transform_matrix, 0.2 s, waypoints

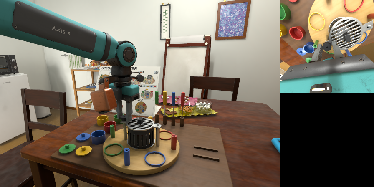R 490 -176 125, 0 0 -100, -15 -99 0, 33. Camera 36 -459 359, 87 41 -27, 42 -91 -3
matrix: 0.988 -0.151 0.002 0.490 -0.151 -0.988 0.000 -0.176 0.002 0.000 -1.000 0.125; gripper: 0.033

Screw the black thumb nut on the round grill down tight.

matrix: 0.991 0.136 0.001 0.489 0.136 -0.991 0.001 -0.176 0.001 -0.001 -1.000 0.125
